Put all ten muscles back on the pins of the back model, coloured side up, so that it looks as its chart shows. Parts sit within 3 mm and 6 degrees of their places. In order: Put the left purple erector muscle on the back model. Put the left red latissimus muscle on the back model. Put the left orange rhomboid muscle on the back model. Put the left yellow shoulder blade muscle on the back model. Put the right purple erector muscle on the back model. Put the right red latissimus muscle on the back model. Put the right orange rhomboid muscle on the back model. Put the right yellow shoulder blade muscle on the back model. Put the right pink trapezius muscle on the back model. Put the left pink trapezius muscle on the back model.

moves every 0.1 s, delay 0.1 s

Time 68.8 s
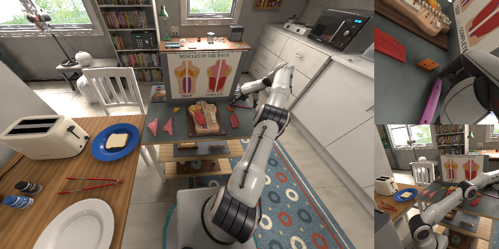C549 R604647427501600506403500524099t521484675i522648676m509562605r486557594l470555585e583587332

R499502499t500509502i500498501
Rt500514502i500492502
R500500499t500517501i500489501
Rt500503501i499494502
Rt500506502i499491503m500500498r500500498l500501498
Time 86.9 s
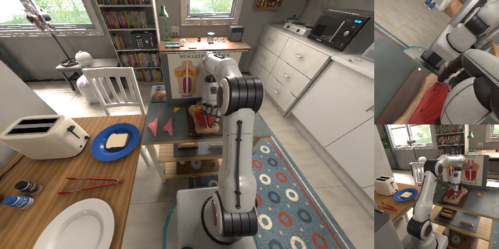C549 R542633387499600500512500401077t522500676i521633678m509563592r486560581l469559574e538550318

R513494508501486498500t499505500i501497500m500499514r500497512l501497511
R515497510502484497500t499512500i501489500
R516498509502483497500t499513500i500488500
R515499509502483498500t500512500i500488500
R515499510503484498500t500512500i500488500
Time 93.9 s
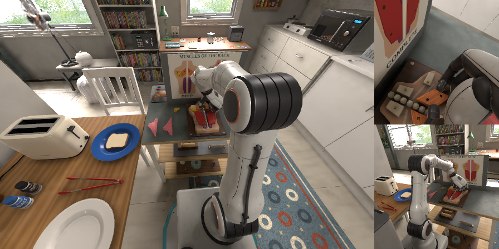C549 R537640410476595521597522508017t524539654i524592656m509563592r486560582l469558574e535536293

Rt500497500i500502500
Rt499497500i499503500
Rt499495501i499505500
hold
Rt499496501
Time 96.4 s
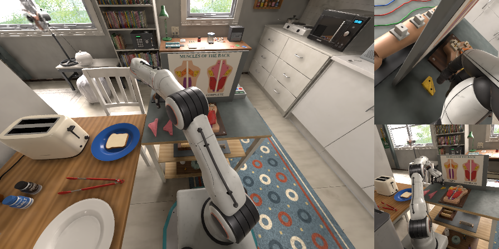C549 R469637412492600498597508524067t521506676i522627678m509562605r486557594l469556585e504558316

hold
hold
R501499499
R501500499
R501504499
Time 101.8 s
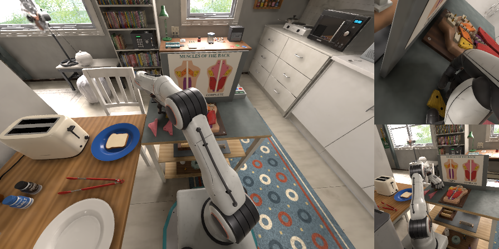C549 R471652406489599499599511505027t523533655i523601656m509562605r486557594l469556585e503559317

Ri502488500
R500500499t500497499i500499500
Rt500499497i500498497m500500497r500500497l501500498
Rt500501497m500499495r500500496l501501496
R501498499t501505499i501496499r500500496
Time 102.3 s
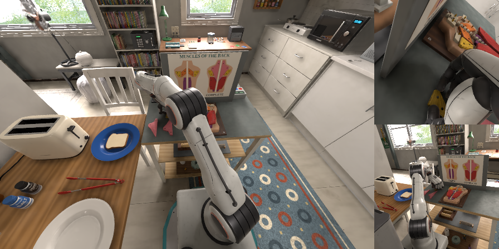C549 R471652406489599499599511505018t524538654i524594656m509562603r486557592l470556584e503560317

R501491499m500500495r500500496l501501496
R503484498m500500495r500500496l501501497
R512475494r500500496l500501497
R522470490500499500500t500504498i500497499m500500496r500501496l500501497
R526475489m500501496r499501496l500501497
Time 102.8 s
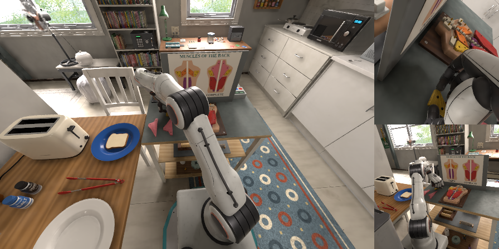C549 R473646405489599499599511505017t524539655i525593656m509561596r486557586l470557578e505556315

R525485489500499500500
R525490490500499500500m500502498r499502498l500501498
R527489490500499500500
R537489488500499500500
R548490487500498500500
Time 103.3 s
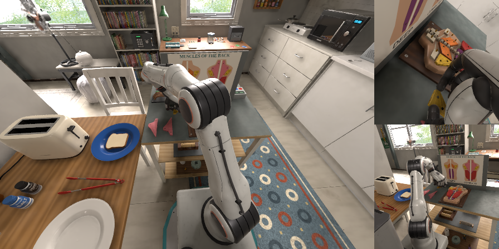C549 R487637400488599499599512508018t524538655i524593656m509563592r486559582l469559575e514546306

R553491490500498500500
R552494495500498500500
R552496501500498500500
R552497506500498500500
R551498513500498500500
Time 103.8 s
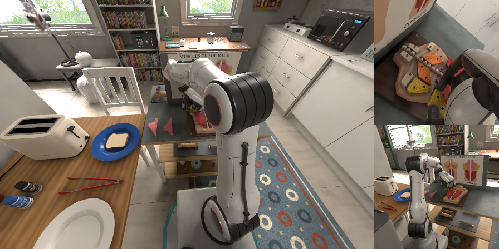C549 R514634397486599499598514512018t524539655i524593656m509563592r485560582l469559574e527537295

R549499518500498500500
R539501517
R529502514501499499500
R524502513501499499500
R524503513501499499500
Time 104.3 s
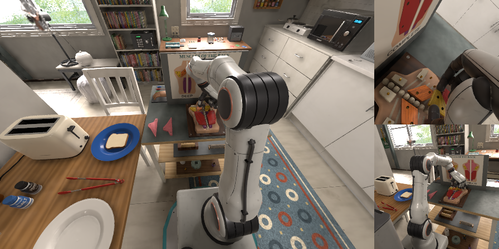C549 R537634405484599498597516516018t524539655i524593656m509563592r485560582l469559574e533538298

R523508513501499500500
R520512512501499500500
R512508506
hold
hold
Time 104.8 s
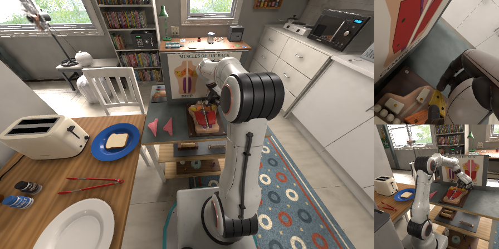C549 R547639411484599498597516518018t524539655i524593656m509563592r485560582l469559574e536540303

hold
hold
R498499501500500499500
R497499501500501498500
R498500501
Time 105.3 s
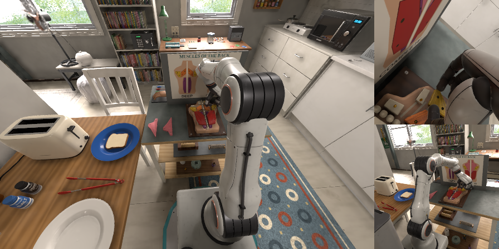C549 R547638412485599499597515518018t524539655i524593656m509563592r485560582l469559574e536540303

R500501500
R500501499
R500502498
R500504499
R501504499
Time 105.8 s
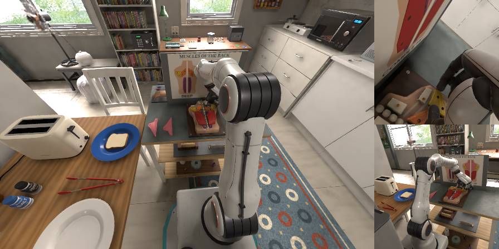C549 R547639412486599499598514517018t524539655i524593656m509563592r485560582l469559574e535540304

R501504499
R500504499t501503499i500498500r500501499
R500499499t500501500i500499500r500500499
Rt500499501i500501500r500499500
Rt500498500r500500501
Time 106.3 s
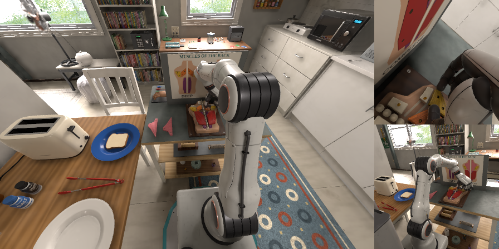C549 R547641412486599499598514517019t524538654i524593657m509563592r486560581l469559574e535541304

Rt500498500i500502500
Rt500497500i500503500
Rt499495501i499504500
Rt499494501
hold
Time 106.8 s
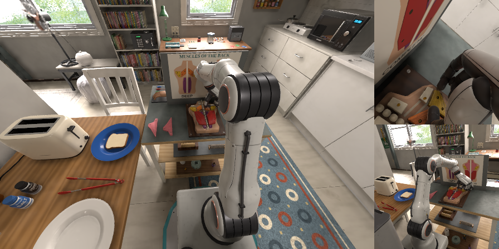C549 R547641412486599499598514517023t523536654i524597657m509563592r486560582l469559574e535541304

Rt500496500
R500494499
R500484499t500499500
R495476497501505500500t499497506i499506505m500499506r500498504l501498503
R487472492500511499500t496494514i498511515m500499508r500498507l500499504
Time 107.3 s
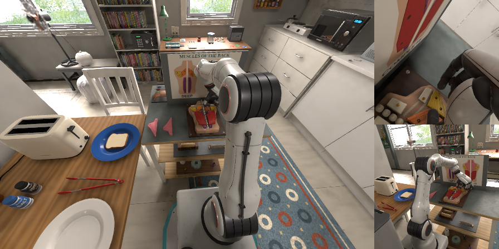C549 R547638412486599499598514517029t523531655i524598657m509563592r486560582l469559574e535540303

R479477488500515499500t498490519i498515520m500500509r500500505l501497507
R475484486500517499500t501487514i499512513m500500507r500501505
R475491486499518499500t502483508i500515506m500499505r500500503l501498504
R475494486498518499500t501483502i500517501r500500503l500500503
R475497486498518499500t503481501i500519501m500500502r500499502
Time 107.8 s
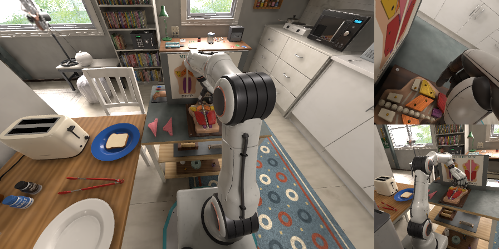C549 R536627406488599504599512489055t522514676i521619678m509562604r486558591l470555582e531540303

R474498486498519499500t504481500i500513501r500499502
R474500487498519499500t499486499i501508500
R474501487499519500500t497493499i501506499
R475501488499518500500r500500501
R475501488498518500500
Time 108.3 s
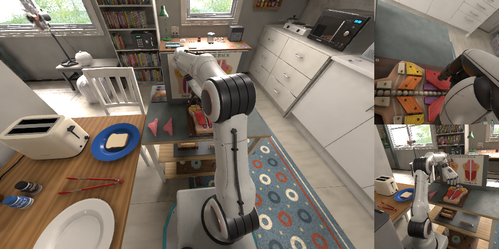C549 R522626400493600506589509455090t522489676i522638679m509562606r486557593l469556584e526544308

R474502489498518500500
R475503489498518500500
R475503490498519500500
R475504490498519500500
R475504491498518500500
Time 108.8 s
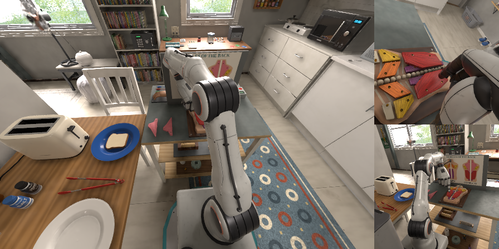C549 R508627394496600506568507427094t522488676i522644678m509562606r486557594l469556584e520550315

R475504491498518501500
R474505492499519501500
R475505492499519501500
R476505493498518501500
R476506493498518501500
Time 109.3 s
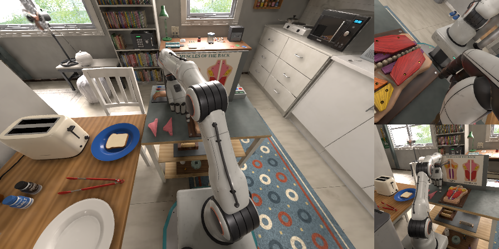C549 R494630389499600504538504408094t522488676i522644678m509562606r486557594l469556584e517555320

R475508493498519501500
R475508494499519501500
R475511494499519501500
R475513494499519502500
R479518495500516502500
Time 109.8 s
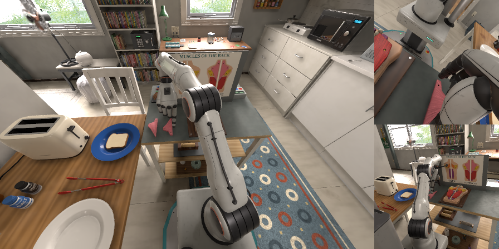C549 R480634386501600501503501400094t522488676i522644678m509562606r486557594l469556584e514560324

R485522496500512502500
R491517497500507502500
R497507499
hold
hold
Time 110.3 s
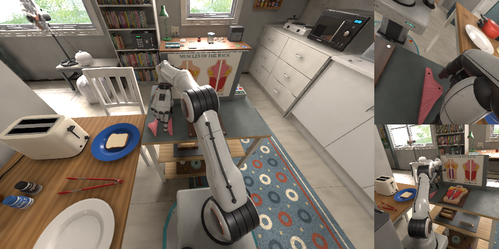C549 R473643384501600500484500401094t522488676i522644678m509562606r486557594l469556584e513562325

hold
hold
R501499498500500501500
R502500497500499501500
R502502498
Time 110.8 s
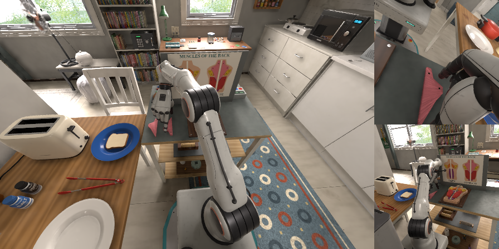C549 R473643384499600500485500401094t522488676i522644678m509562606r486557594l469556584e514561325

R501506499
R501509499
R501508499
R501505499
Rt500503500i500498500
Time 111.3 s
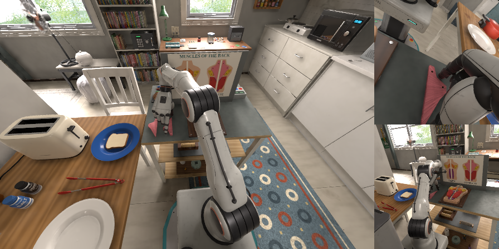C549 R473647384499600500485500401094t522488676i522644678m509562606r486557594l469556584e513561325

R500500499t500509500i500492500
R501500499t500513500i500487500
Rt500512500i500487500
Rt500502501i500497501
Rt500505502i500493503m500500497r500500497l501500498
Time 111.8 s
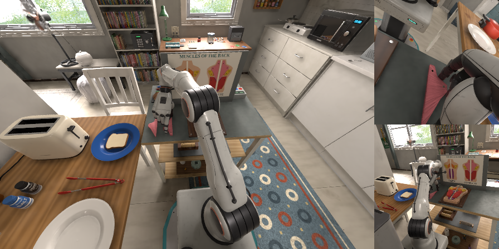C549 R473648384499600500485500401083t522496676i522638677m509562606r486557594l469556584e513561325

Rt500507502m500499495r500500496l501501496
Rt500509501i500492501r500500496
Rm500500495r500500496l501501496
Rt500508501m500500495r500500496l500501497
Rr500500496l500501497
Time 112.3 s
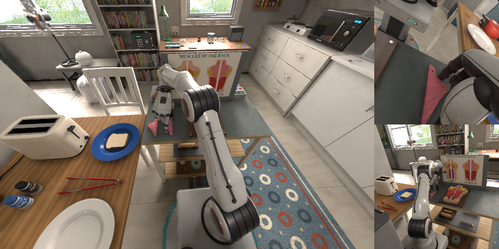C549 R473647384499600500485500401083t521495676i521638678m509562598r486557588l470557579e513561325

R501499499m500500496r500501496l500501497
R502492499
R503483499500498501500m500501497r499501497l500501497
R507475500500493501500
R511474501500488500500m500501498r499502498
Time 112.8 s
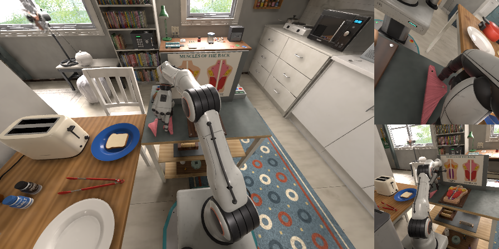C549 R474643384498600500488500401083t521495677i521637678m509562593r486558583l469559575e514560324

R512479502500484499500
R513485502500482499500
R514489502500482499500
R514491502500481498500
R514493502500481498500
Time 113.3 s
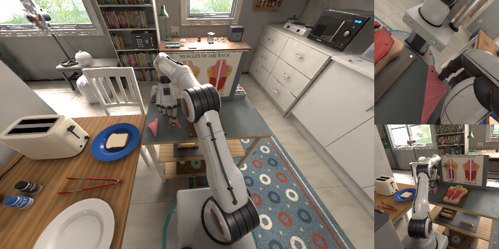C549 R480633385497600500519501402084t521495677i521637678m509563592r485560582l469559574e513559323

R514494501501481499500
R515495501501481499500
R514495501500482499500
R514496502500482499500
R515496502500482499500
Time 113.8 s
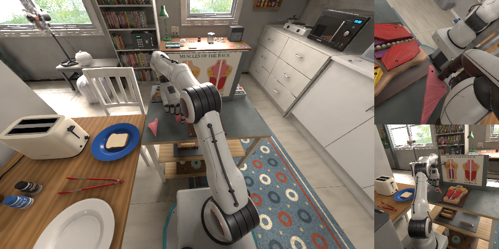C549 R488630387497600501553502415084t521495677i521637678m509563592r485560582l469559574e513556320

R515497502501482499500
R515497503501481499500
R514497503501481499500
R514497503501482499500
R514497503501482499500
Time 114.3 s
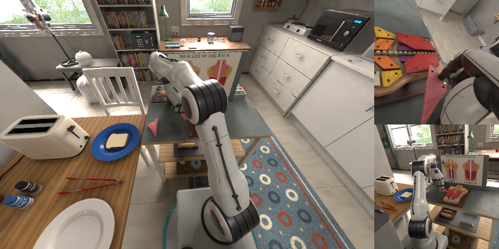C549 R495629389497600501579503439084t521495677i521637678m509563592r485560582l469559574e514551314

R514497503500481500500
R514497503500482500500
R514498503501482500500
R514498503501482500500
R514498504501482500500
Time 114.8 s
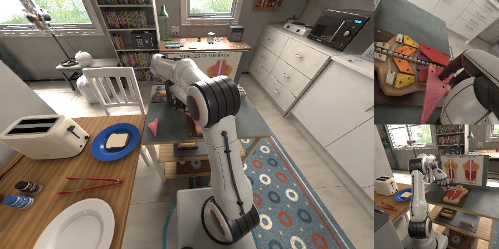C549 R502629391496600500595504470084t521495677i521637678m509563592r485560582l469559574e518545306

R514498504501482500500
R514498504501482500500
R515497504502482500500
R515498504501482500500
R515498504501482500500
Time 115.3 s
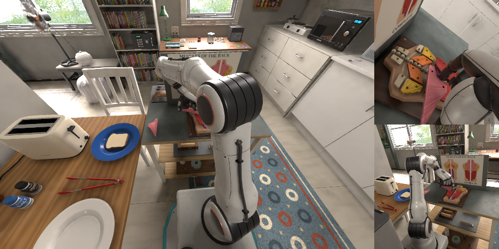C549 R510628394495600500600505505084t521495677i521637678m509563592r485560582l469559574e523539298

R514498505501482500500
R514498505501482500500
R514498505501482500500
R514498505501482500500
R514498505501482501500
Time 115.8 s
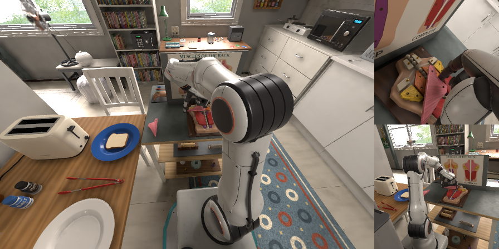C549 R518628398495600498590505543084t521495677i521637678m509563592r485560582l469559574e530534288

R515499505501482501500
R515499505501482501500
R514499505501482500500t499508501
R514498506502482500500
R514498506501482501500
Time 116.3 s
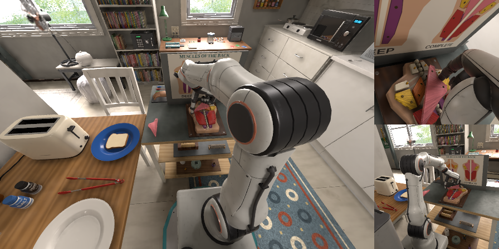C549 R524628401495600496572506569084t521495676i521637678m509563592r485560582l469559574e534532282

R514499506501483501500
R514499506501483501500
R514499506501482501500
R514500507501482500500
R514501507501482500500
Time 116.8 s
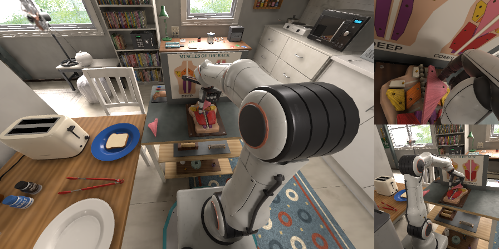C549 R532628405496600494540507591084t520495676i521637678m509563592r485560582l469559574e538531278

R513503506500483501500
R512504505500485501500
R508503503501491501500
hold
hold
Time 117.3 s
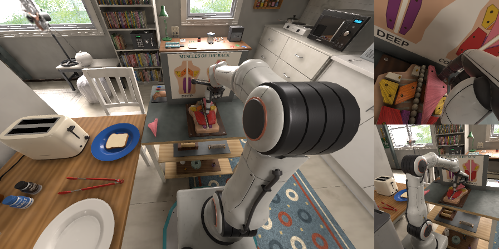C549 R537630408497600493519507598084t520495676i521637678m509563592r485560582l469559574e539532280

hold
hold
hold
R501501499
R501502499
R501503499
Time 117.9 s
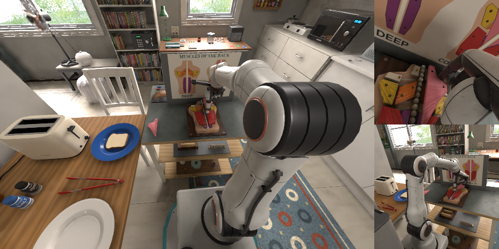C549 R537631408497600494520507598084t520495676i521637678m509563592r485560582l469559574e539532280

R500503499
R500504499
R500504499
R500504499t501508501
hold
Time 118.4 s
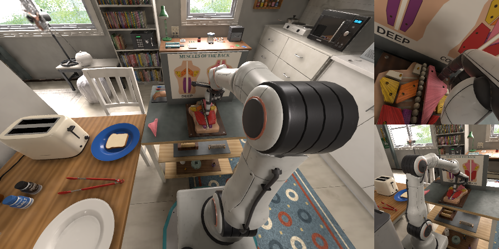C549 R537633407497600494520507598084t520495676i521637678m509563592r485560582l469559574e539532281

hold
hold
Rt500504501i500496501
R501499499t499500500i500499500
Rt500499500i500501500
R500498499t500498500i500502500
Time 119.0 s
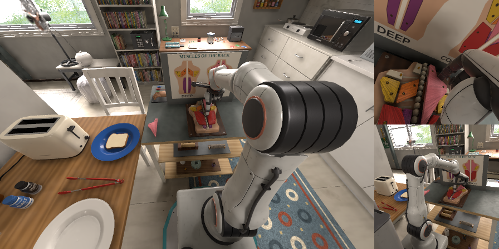C549 R537633407497600494520507598085t520494676i521638678m509563592r485560582l469559574e539532281

R499492499t500498500i500502500
R496487498501499500500t500497500i500503500
R482487492501496500500t500495500i500506500m500499506r500498504l500499502
R467491485500494500500t501496500m500500508r501496505l501496505
R457496481501492499500i500502500m500500509r500498508l500498504
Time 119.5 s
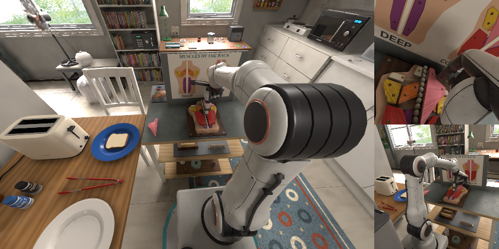C549 R533629406497600494517506598092t520490676i521643677m509562593r485559582l469559574e539531278

R454500481501491500500m500500507r500500506
R453502480500491500500m500499505r500501505l501500502
R452504480500491500500r500500503l501500502
R452505480501491501500r500500503l501500502
R452506479501491501500m500500501l500500502
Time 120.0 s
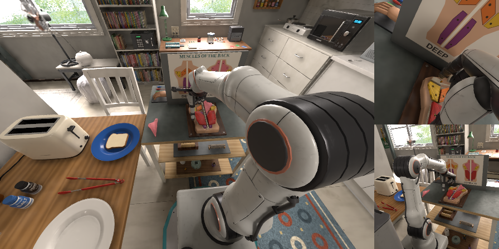C549 R509629396500600496501504600094t521488676i521645677m509561605r486557592l470556580e538530270

R454505480501491501500l500500502
R453506480500491501500l500500502
R452507480500491501500l501500502
R452508480500491501500l501500502
R453509480500491502500
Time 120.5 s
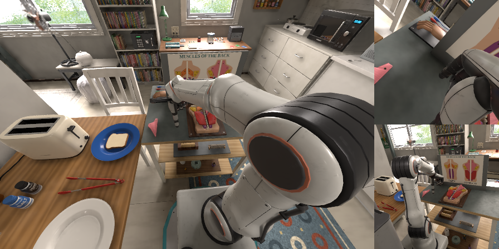C549 R480634384501600498483502598094t521488676i521645677m509561605r486557594l470556583e536530269

R454510480501491502500
R454512480501491501500l500499501
R456514481500492501500
R466516485500494502500
R478516490500496502500
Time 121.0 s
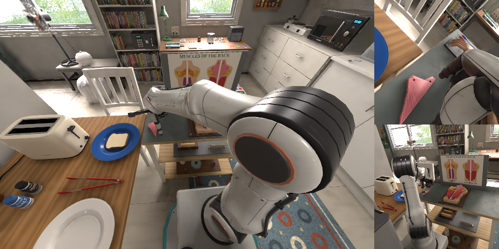C549 R457639374502600500469501595094t521488676i521645677m509561605r486557594l470555585e532531272

R490510495
R498503499500499501500
hold
hold
hold
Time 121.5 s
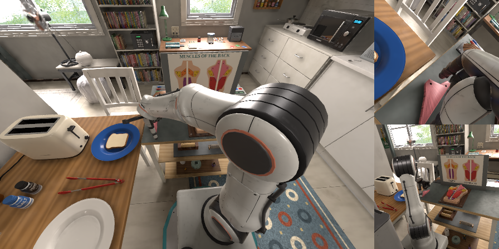C549 R451644372501600500464500593094t521488676i521645677m509561605r486557594l469555585e529531275

hold
hold
R502499500
hold
R501499500
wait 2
R501502499
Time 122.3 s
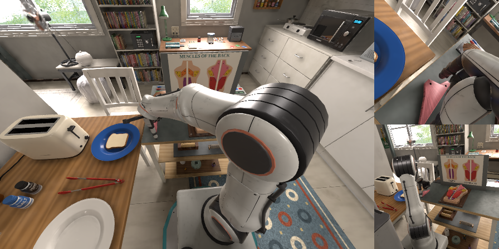C549 R451644372500600500465500594094t521488676i521645677m509561605r486557594l469555585e529531275

R501504498
R500507498
R500508499
R501506500
R501502500500500501500t500503501i500498501
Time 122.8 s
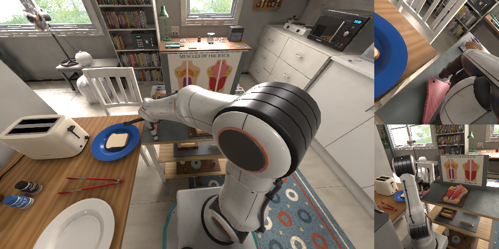C549 R451648371500600500465500593094t521488676i521645677m509561605r486557594l469555585e528532276

Rt500509501i500492501
Rt500512501i500488501
hold
R501501499t500498500i500503499
Rt500500501i500499502m500500497r500500497l501501497
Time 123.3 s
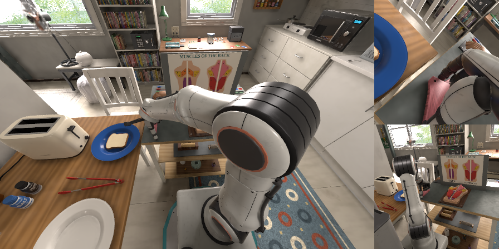C549 R451648371500600500465500594085t521493678i521637678m509561605r486557594l469555585e528532276

R502496500t501501501i501497502m500499495r500500496l501501496
R503489501t501506501i501493501r500500496
R511483505i500495500m500500495r500500496l501501496
R523480511499500500500t500506501i500500499m500500495r500500496
R534481516i500504498m500500495r500501496l500501497
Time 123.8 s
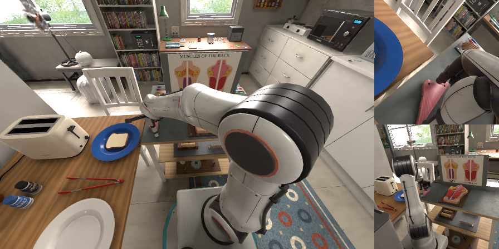C549 R454643373500600500465500594075t522498679i522628681m509561599r486557588l470557579e530531274

R542484519499500499500t500499499i500506498m500500496r500501496l500501497
R536488516t500496498i500511496m500501509r500500507l500498507
R518494508t500502498i500506496
Rt500507499i500500497
Rt500510500i500493499
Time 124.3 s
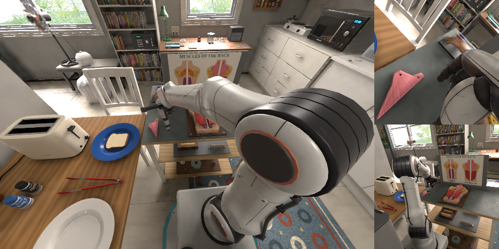C549 R469637380500600498464501593077t522499677i522633678m509562604r486557593l470555584e535530271

R501499500500500500500t500512500i500489500
Rt500501500i500497500
Rt500505500i500494500m500500497r500500497l500501497
Rt500501500m499500500r499500500l500501500
Rt500503500i500495500r500500501
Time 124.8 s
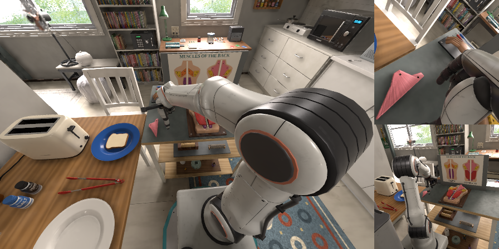C549 R469637380500600498464502593062t522509677i522623678m509562604r486557592l470556583e535531271

Rt500499500i500499500m500500502r500500502
R500499499t499500500
R499500498t499493501i499507501
R497500497t500483501i500518501
R494501496t500480500i500521500l501499500
R492501495t500486498i500512499
